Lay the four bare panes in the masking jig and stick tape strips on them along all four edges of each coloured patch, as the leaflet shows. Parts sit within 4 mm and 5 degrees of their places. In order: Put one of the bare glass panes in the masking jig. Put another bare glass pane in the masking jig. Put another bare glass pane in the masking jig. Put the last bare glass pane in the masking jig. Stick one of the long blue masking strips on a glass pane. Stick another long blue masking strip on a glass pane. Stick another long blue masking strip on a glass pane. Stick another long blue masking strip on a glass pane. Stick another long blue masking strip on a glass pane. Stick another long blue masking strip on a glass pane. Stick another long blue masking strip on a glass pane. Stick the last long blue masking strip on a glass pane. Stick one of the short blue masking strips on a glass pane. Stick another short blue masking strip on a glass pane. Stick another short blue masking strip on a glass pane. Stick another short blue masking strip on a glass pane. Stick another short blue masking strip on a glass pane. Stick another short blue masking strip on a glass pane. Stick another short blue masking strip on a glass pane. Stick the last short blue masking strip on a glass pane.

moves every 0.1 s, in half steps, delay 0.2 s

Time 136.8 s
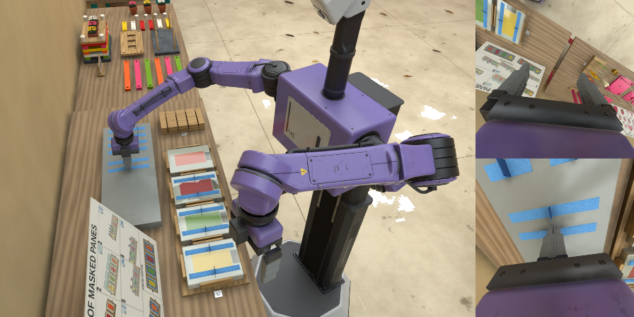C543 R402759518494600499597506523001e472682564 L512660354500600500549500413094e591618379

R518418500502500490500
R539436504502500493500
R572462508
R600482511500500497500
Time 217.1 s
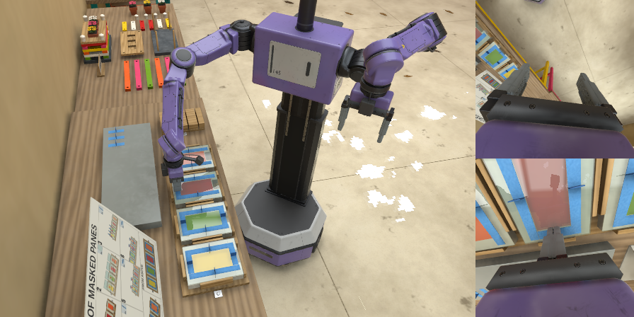C543 R452761490500600500523500403000e455676569 L586660449500600500589500454094e638618514

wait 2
R501500502
R501504502
hold
R500502500500500500518
R500500500
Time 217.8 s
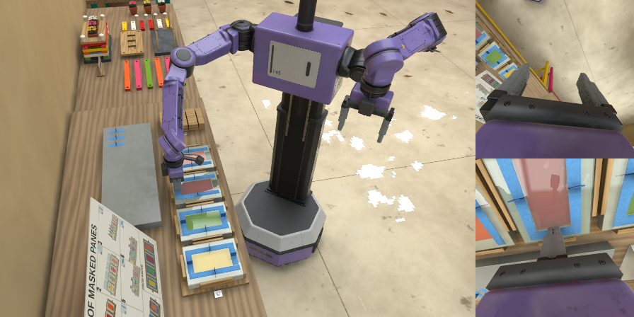C543 R452762490500600500523500403000e455676569 L586660449500600500589500454094e638618514

hold
hold
R500498500
R498482501
R498462501
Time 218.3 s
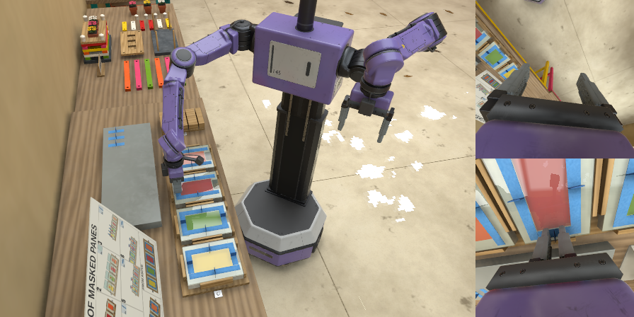C543 R452762490500600500523500403018e455676569 L586660449500600500589500454094e638618514

R492450509500496500500
R483454517500488500500
R466470531502478499500
R452486542502470499500e470498543
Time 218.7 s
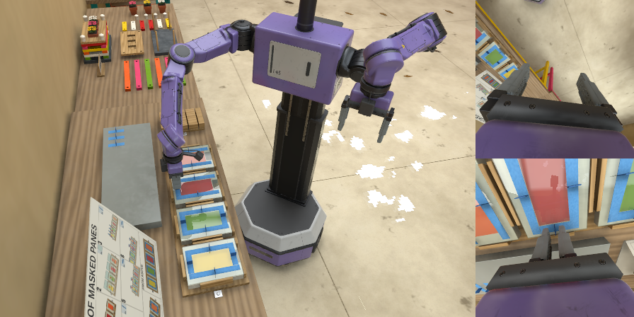C543 R451755492500600500525500403018e452672571 L586660449500600500589500454094e638618514

R438498554502462499500e465508555
R433504560500458500500
R431504562500456500500
R431504562500456500500
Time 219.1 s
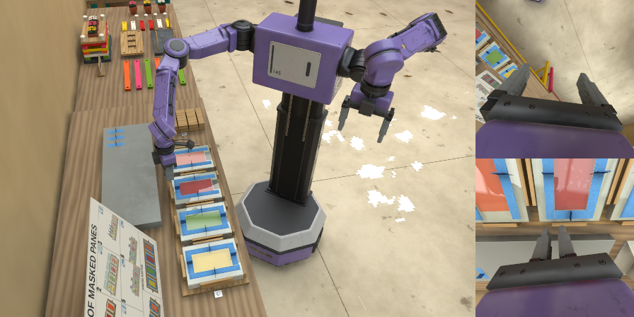C543 R441753500500600500545500411018e447672580 L586660449500600500589500454094e638618514

R431502562500456500500
R431502562500456500500e476510553
R430502560500456500500
R429504561500454500500
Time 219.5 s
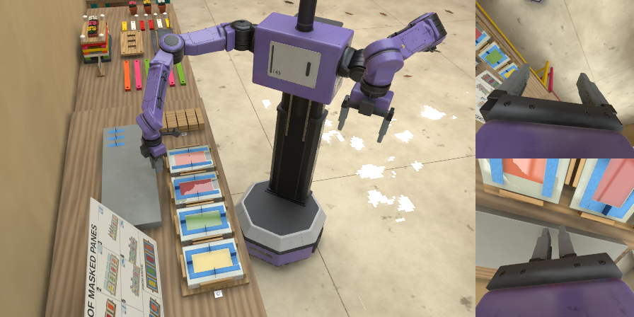C543 R429754511500600499568499426018e442673590 L586660449500600500589500454094e638618514

R429504561501454502500
R430504563501456502500
R431502562501456502500
R431502562500456500500
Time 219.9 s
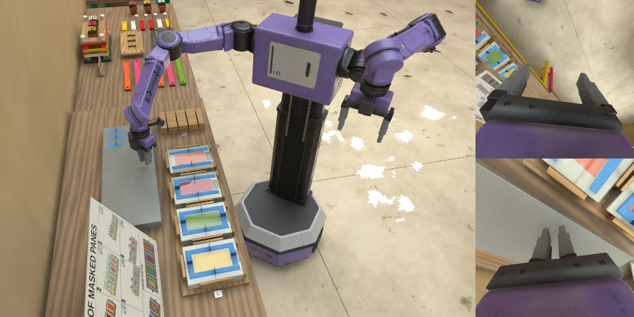C543 R418754520500600499584500445018e439674597 L586660449500600500589500454094e638618514

R431502562500456500500e493510539
R431504562500456500500e494512534
R430504563500456500500e497512534
R431504562500456500500
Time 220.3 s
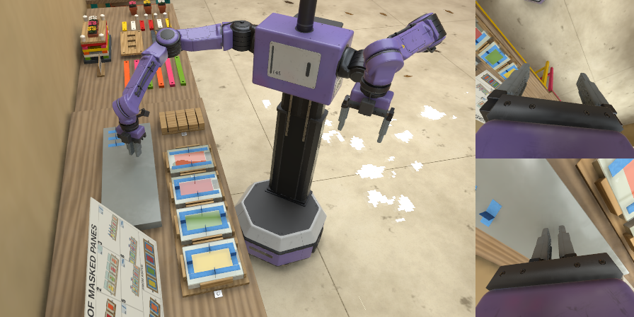C543 R404755532500600499596500473018e438675606 L586660449500600500589500454094e638618514

R430502563501456502500
R432502559501456502500
R432502559501456502500
R438502554500460500500
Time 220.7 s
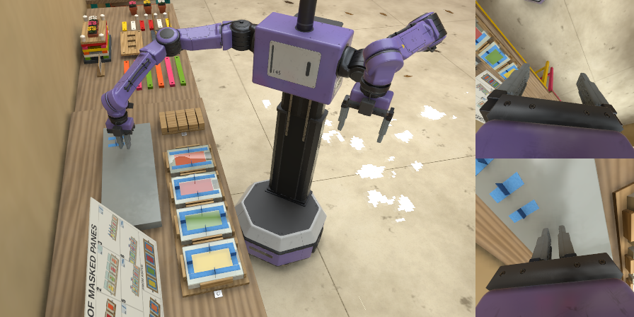C543 R394755542500600500600500496018e437676609 L586660449500600500589500454094e638618514

R452502542500468500500
R466502531500478500500
R483500517
hold
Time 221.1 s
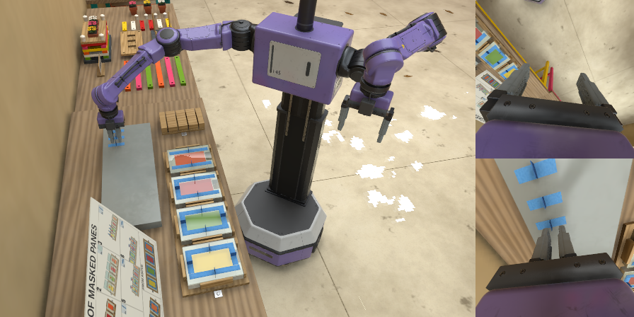C543 R383756551501600500598499519018e437677611 L586660450500600500589500454094e638618514

hold
hold
R500514500
R500526500
R500536500501498502500
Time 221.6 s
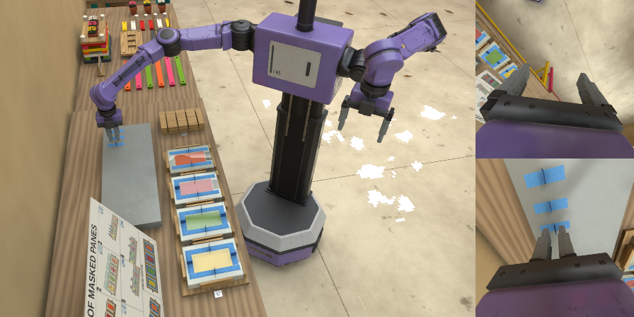C543 R382756552501600500597500522018e437677611 L586660449500600500589500454094e638618514

R500532500
R501522502
R501510502500500500482
hold
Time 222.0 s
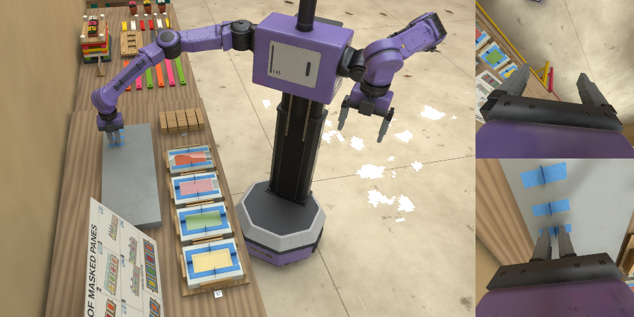C543 R382761552500600501597500523018e438679609 L586660449500600500589500454094e638618514

hold
hold
R499498498498500501500
R499496498496500508500
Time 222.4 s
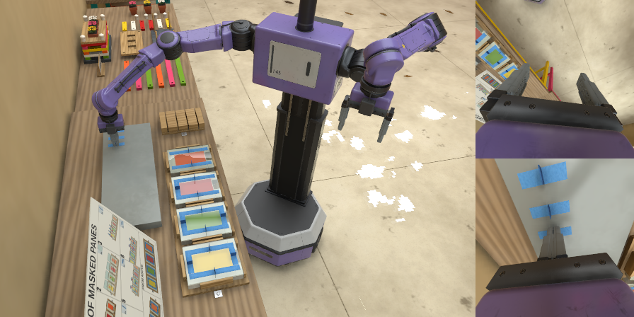C543 R382762553500600501597500523000e438680609 L586660450500600500589500454094e638618514

R499492498496500514500
R500474500498500510500e496490529
R504460499500502500500e497490515
R513450494501506492500e499490508
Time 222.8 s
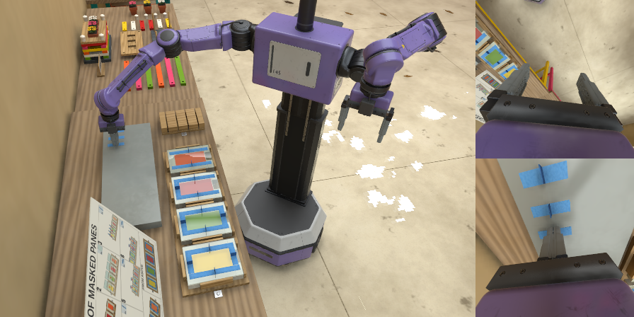C543 R382761552494600499597506523000e437678613 L586660449500600500589500454094e638618514

R527452486501512489500
R551466474501522492500
R572482462502532496500
R591494453502538499500
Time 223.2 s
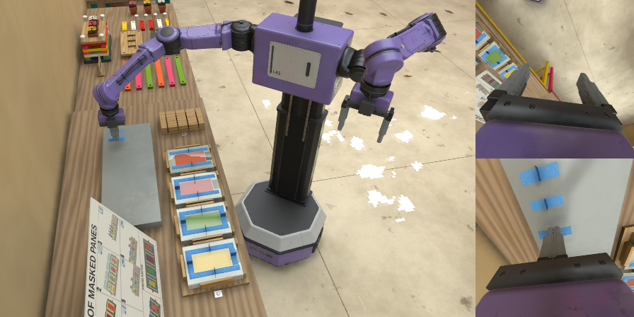C543 R386752550499600500599501516000e437676614 L586660449500600500589500454094e638618514

R600498449502542499500
R603500446500544500500
R603500446499546498500e500496487
R603500446499546498500e500502482
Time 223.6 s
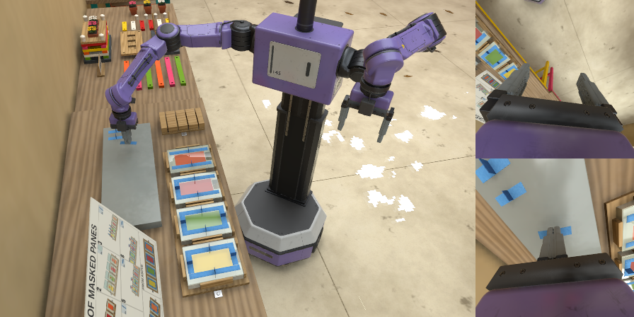C543 R400752543499600500600501495000e437674615 L586660449500600500589500454094e638618514

R603500446500544497500
R603500446502544499500
R603500446500544500500
R603498446500546500500
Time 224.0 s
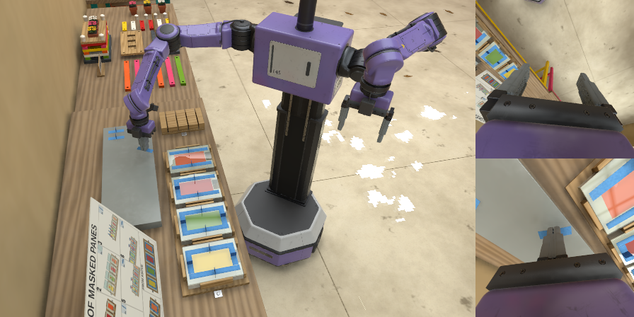C543 R421752532500600501594500465000e437673611 L586660450500600500589500454094e639617514

R605500448499546498500e506494454
R603498446499546498500e509496448
R603500446499544498500e511498444
R603498446500544500500e516494438
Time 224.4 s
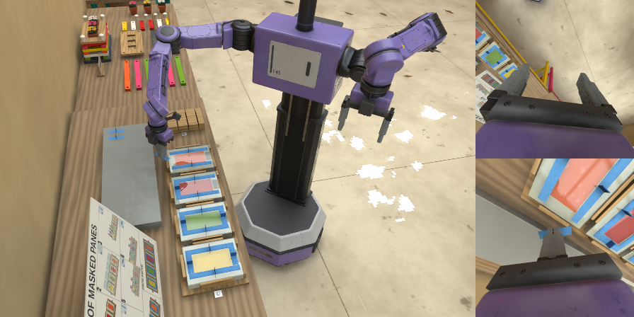C543 R437752524500600500582501443000e438672605 L586660449500600500589500454094e638618514

R603500446500544500500e521492434
R603498446500546500500e524490431
R603498446499546498500e528490430
R603498446499544498500e532492429
